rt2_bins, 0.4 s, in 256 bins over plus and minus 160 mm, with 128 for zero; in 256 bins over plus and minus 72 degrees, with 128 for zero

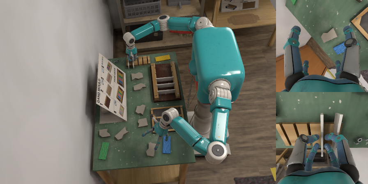R 560 -304 35, 0 0 -100, 75 -67 0, 24, tips 0 -18 123, 18 0 123, 0 19 123, -19 0 123. L 399 425 145, 43 18 -89, 4 -98 -18, 126, tips 0 73 123, 73 0 123, 0 -73 123, -73 0 123. Base. Camera 348 1031 1509, 9 -56 -82, -99 -1 -11

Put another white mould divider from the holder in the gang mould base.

0 128 128 122 128 128 128 210 128 130 128 127 128 128 128 127 128 130 128 129 128 128 128 128 128 128 0 128 128 128 128 128 128 128 128 128 128 128 128 128 128 128
